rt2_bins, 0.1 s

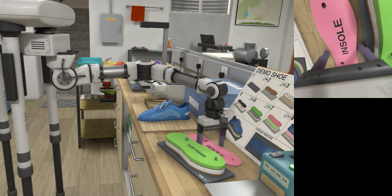R 862 -139 12, 1 0 -100, -91 -41 -1, 93. Base. Camera 626 -1043 445, -2 96 -27, 100 4 4

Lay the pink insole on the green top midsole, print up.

0 128 128 128 128 128 128 78 128 128 128
